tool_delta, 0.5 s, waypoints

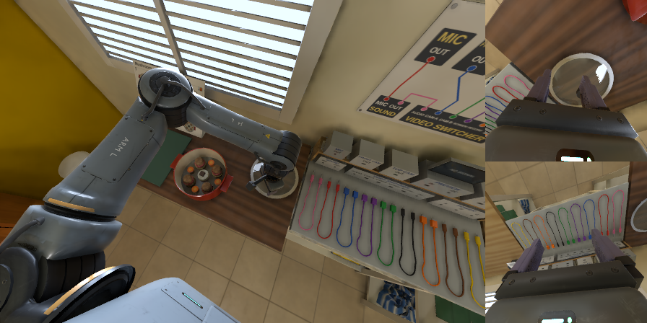R 552 361 -75, 0 100 0, -88 0 48, 94. L 101 634 201, 0 100 0, -34 0 94, 56. Base. Head 29 64. Camera 1557, 0 90 44, 100 0 0

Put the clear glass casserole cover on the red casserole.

R500500500 L413574516 B500499500
